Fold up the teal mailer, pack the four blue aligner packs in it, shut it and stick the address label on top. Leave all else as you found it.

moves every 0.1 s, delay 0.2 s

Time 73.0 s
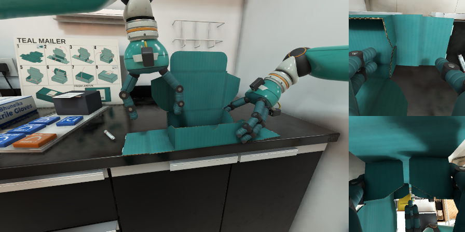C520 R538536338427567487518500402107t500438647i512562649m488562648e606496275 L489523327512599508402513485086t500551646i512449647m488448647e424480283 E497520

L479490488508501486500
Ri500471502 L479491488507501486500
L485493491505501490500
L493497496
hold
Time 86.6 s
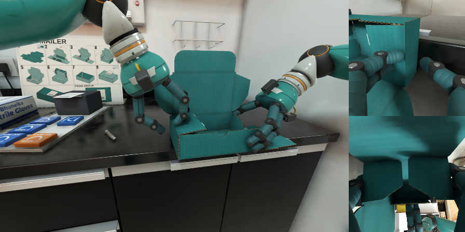C520 R541536329428568489515499401107t500436645i512561648m488561647e615497268 L499528320542589516411544489031t500528645i512488639m488472647e412494276 E497520

L508498500501499497500t500498500i500478509m500503499
L501499501502499492500t500492498i500516499m500507498
L494499500502500487500t500484495i500540495m500512497e479511485
L493500499502501485500t500476490i500536491m500519494
L495499499502501485500t500485494i500519494m500512496
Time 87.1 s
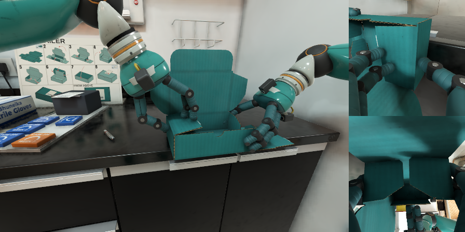C520 R539536328427567488515500401107t500438646i512562648m488562647e615497267 L501527320549585517415551489035t500523644i512467648m488476646e410495275 E497520

L496500499502502484500t500491498i500510499m500507499
L497501499503502484500t500500502i500501502m500500502
L496501500503501485500t500505504i500496503m500496503
L497501500502501488500t500513506i500489504m500490504
Lt500514505
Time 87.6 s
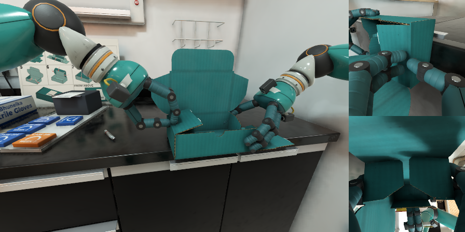C520 R539536328427567489515500401107t500438646i512562648m488562647e615497267 L498527319571567519432573494002t500509641i512491643m488490643e400505264 E497520

Rt500528501i500476501m500478502 Lt500513504
Lt500504501
Lt500499499
Lt500497499
hold
hold
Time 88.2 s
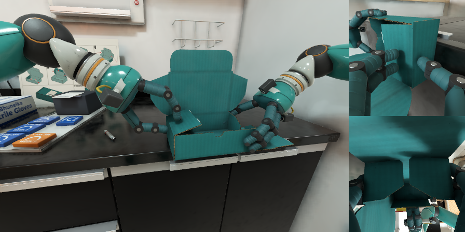C520 R539536328427567489515500401107t500438646i512562647m488562647e615497267 L498527320576561519438578496025t500523646i512481646m488480646e398509260 E497520

L500502499t500499500
hold
L500501500
hold
Lt500499500
L499502500498500501500t500495498i500503499m500503499
L499504500497499502500t500497500i500503500m500503500
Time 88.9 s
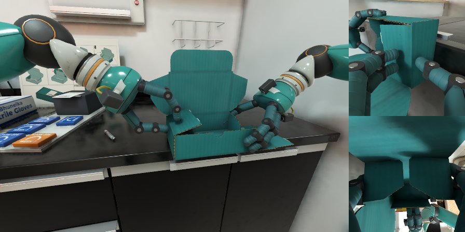C520 R539536328427567489515500401107t500438646i512562647m488562647e615497267 L498527319576562519438578496023t500521646i512481646m488480646e398509260 E497520

L500505501497499503500t500494498i500505499m500505499
L500506501497500503500t500500501i500501501m500501501
L499506501t500496499i500503499m500503499
L499508500t500502501i500500501m500499500
L500509500i500501500
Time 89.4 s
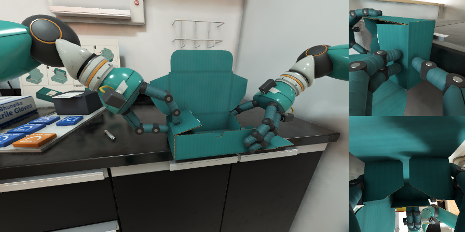C520 R539536328427567489515500401107t500438646i512562647m488562647e615497267 L498529320574565517435576492016t500516645i512483647m488484646e399508262 E497520

L500509500t500502501i500502500
Lm500501501
L501506500i500504499
Li500505499
hold
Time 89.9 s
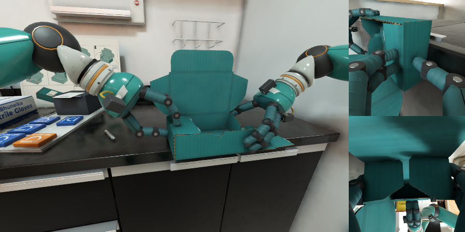C520 R539536328427567489515500401107t500438646i512562647m488562647e615497267 L497531320574565517436576492019t500518646i512480647m488482646e400509261 E497520

Lt500499499i500503499m500502499
L500508500499500502500t500495498i500505498m500505498
L500511500499500503500t500494498m500506498
hold
Li500506499
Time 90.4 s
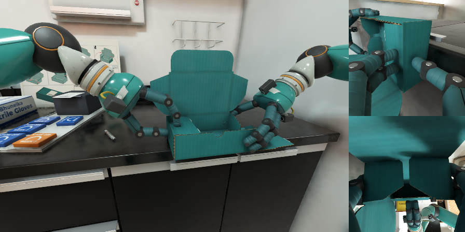C520 R539536328427567489515500401107t500438646i512562647m488562647e615497267 L497531320574565517436576492018t500516645i512480646m488481647e400509261 E497520

R500500500500500500500
hold
hold
Rt500527501i500475502 L500504499500499503500i500504499m500504499
L501500499500499505500t500499500i500501500m500501500
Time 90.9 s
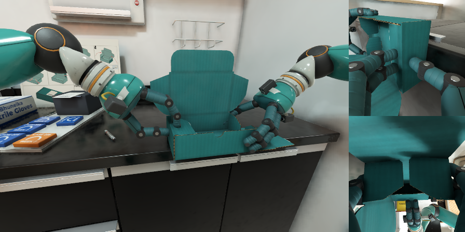C520 R539536328427567489515500401107t500438646i512562647m488562647e615497267 L498531320574565517435576492014t500512644i512480646m488481646e400509262 E497520

L503497500500500506500t500501500i500499500m500499500
L504496500500500506500
L505496500500499507500t500502500i500498500m500498500
L505497500500499510500t500500499i500499500m500499500
L506500501498500513500t500509500i500494500m500494500
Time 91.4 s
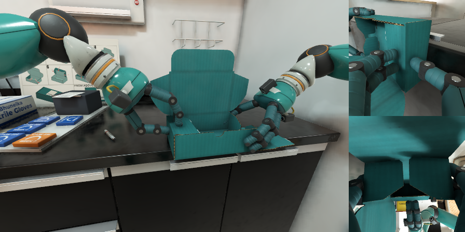C520 R539536328427567489515500401107t500438645i512562647m488562647e615497267 L498530320568571518429570491017t500514644i512479646m488481646e401506264 E497520

L507502501497499515500i500496500m500497500
L508503501497499516500t500513501i500495500m500494500
L506504501497499517500i500500501m500498500
L504505501497498517500t500507501i500501500m500499500
L502508501497498516500t500498501i500499500m500503500
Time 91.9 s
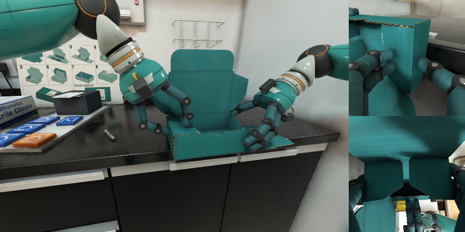C520 R539536328427567489515500401107t500438645i512562647m488562647e615497267 L501531320547587516414549488034t500526645i512474646m488475646e409497273 E497520

L501510500497499515500
L500510500498499513500t500495500m500504500
L499509500498499510500t500495500m500499500
L499509500499499508500t500496499i500503500m500503500
L499508500499499507500t500496498i500504499m500504499
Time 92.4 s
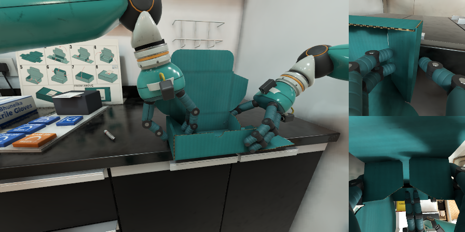C520 R539536328427567489515500401107t500438645i512562647m488562647e615497267 L501535320522597513404524484033t500525646i512473646m488477646e421490280 E497520

L499506499499500507500t500496498i500505499m500506499
L499505500499500508500t500497499i500504499m500505499
L499504500500499508500t500498500i500503500
L499503500500499505500t500497500i500503500m500504499
Lt500496499i500504499m500505499
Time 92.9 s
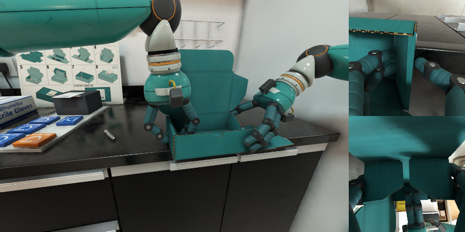C520 R539536328427567489515500401107t500438645i512562647m488562647e615497267 L501538320508599511402510483024t500520644i512478645m488480646e428488282 E497520

Lt500496499i500504499m500506499
Ri500474502 L500500500t500495499i500505499m500506499
Lt500495499m500507499
Lt500494498i500505499
L501499500t500493498i500505499m500507498
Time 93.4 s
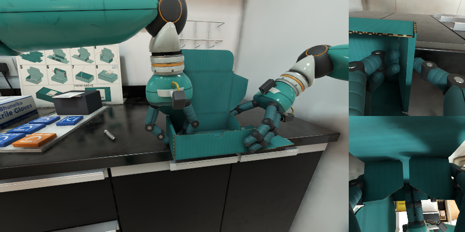C520 R539536328427567489515500401107t500438645i512562647m488562647e615497267 L500538320505599511402507482015t500515643i512482645m488484645e430487283 E497520

Lt500492498i500506499m500508498
hold
R499501500 Lt500491497i500505499m500507498
Lt500490496i500505499m500507498
Lt500491497i500503500
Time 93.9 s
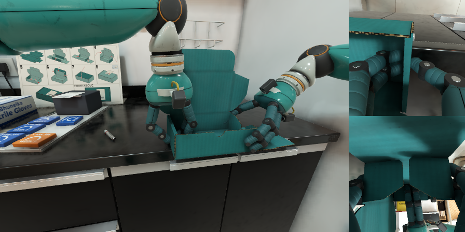C520 R539536328427567489515500401107t500438645i512562647m488562647e615497267 L500538320505599511402507482006t500512643i512488644m488489645e430487283 E497520

Lt500495499i500499501m500502500
Lt500498500i500497502m500500501
Lt500493497i500501500m500503499
Lt500487494i500507497m500508497
L500499500500500498500m500509496
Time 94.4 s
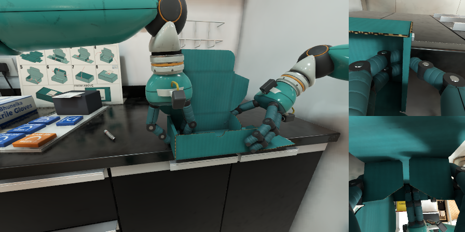C520 R539536328427567489515500401107t500438645i512562647m488562647e615497267 L500538320505599511402507482005t500511644i512489645m488490646e430487283 E497520

L499497499501501495500t500486494i500507498m500509497
L497496499502501493500
L496497499502501493500i500507497
L496498500501500495500t500487494i500509497m500511496
Li500509496m500512495
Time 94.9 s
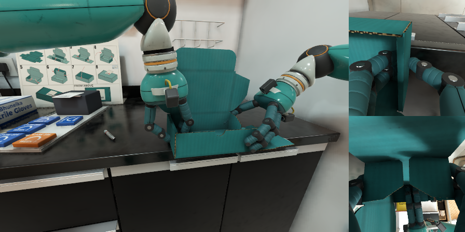C520 R539536328427567489515500401107t500438645i512562648m488562647e615497267 L499537320512598513402514483001t500509643i512490645m488490646e426488282 E497520

hold
L500500500
Rt500526501i500473502m500479502
L500501500
L500503500
L500505500
L500506500
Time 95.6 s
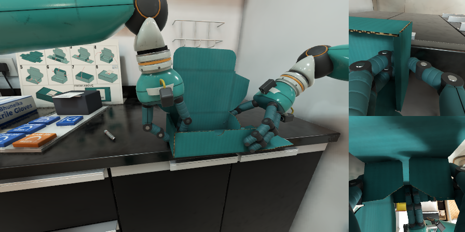C520 R539536328426567489515500401107t500437645i512561648m488562647e615497267 L499537320515598513403517483001t500508643i512490645m488490646e423489281 E497520

L500505500
hold
hold
L501502500499500501500t500489495i500508497
L502501500499500503500t500492497i500506498m500508497
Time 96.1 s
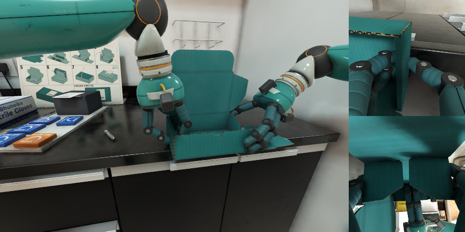C520 R539536328427567489515500401107t500437645i512561648m488562647e615497267 L499539320515598514403517483001t500508643i512490645m488490646e423490281 E497520

L503500500499500504500t500497499i500502499m500503499
L503499500499500504500t500501500i500499500m500499500
L504498500499500504500t500501499i500498500m500498500
L504497501499500504500t500499499i500499500m500499500
L504497501499499504500t500499499i500499500m500499500
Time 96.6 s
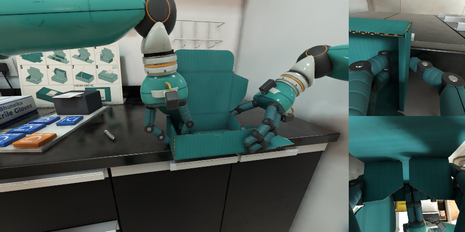C520 R539536328427567489515500401107t500437645i512561648m488562647e615497267 L499538320509599512402511483004t500511644i512489645m488490646e426489282 E497520

L504497500500499504500t500502499i500496500m500496500
L504497500500500503500t500507500i500492501m500492500
L503497501499500503500t500505500i500495501m500495500
L503497501499500504500t500510501i500493501m500492500
L503498501499500504500t500507500
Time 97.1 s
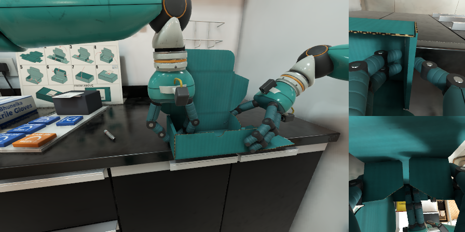C520 R539536328427567489515500401107t500437645i512561648m488562647e615497267 L501537320503599511402505482017t500518644i512483646m488484646e431486283 E497520

L502499500t500504500i500496500
hold
L499500500t500499501i500499500
Li500499500
hold
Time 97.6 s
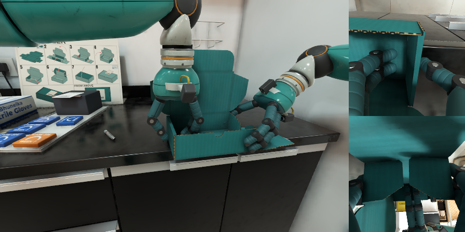C520 R539536328427567489515500401107t500437645i512561648m488562647e615497267 L502536320499600510402500482030t500525645i512478646m488477646e435485284 E497520

hold
Rt500524502i500475502m500482502
Rt500519502i500478502m500485502
Rt500516502i500481502m500487502
Rt500514502i500483502m500489502
Rt500513502i500485502m500490501
